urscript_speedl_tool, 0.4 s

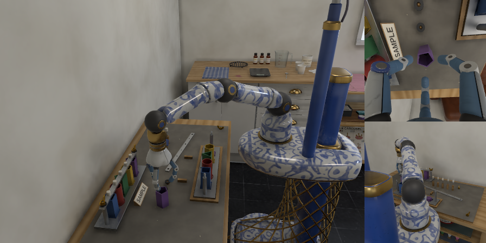R -104 677 860, 0 100 1, 73 1 -69, 57, tips 0 -36 146, 32 18 146, -32 18 146. Base. Camera 1681, -2 45 89, 100 4 0

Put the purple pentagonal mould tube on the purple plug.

speedl(in_tool([-0.002, -0.001, 0.003, 0.00, 0.00, 0.00]), a=5)
rq_move(153)
set_thumb([0.000, 0.000, 0.000])
set_index([0.000, 0.000, 0.000])
set_middle([0.000, 0.000, 0.000])
set_base([0.000, 0.000, 0.000])
